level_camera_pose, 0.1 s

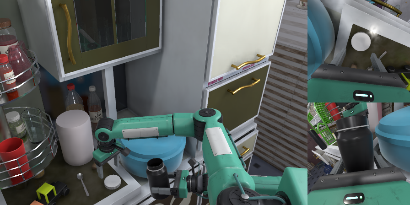R 14 837 749, -97 16 18, 20 15 97, 79. L -183 832 817, -3 100 3, -65 0 -76, 75. Camera 898, 0 53 85, 100 0 0
R504709437403516518520515597079 L454708454497600503435500424075

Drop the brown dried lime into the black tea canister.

R504709437403516518520515597069 L447704463489599510435500424075
